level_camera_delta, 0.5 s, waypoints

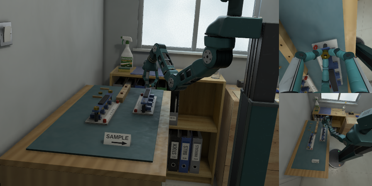R 83 461 1828, 0 100 0, 64 0 -77, 21, tips 0 -19 152, 16 9 152, -17 10 151. Base. Camera 1409, 1 27 96, 100 -5 0

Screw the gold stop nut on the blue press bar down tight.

R500497500500460500503t500499500i501501500m499501500 B500500500
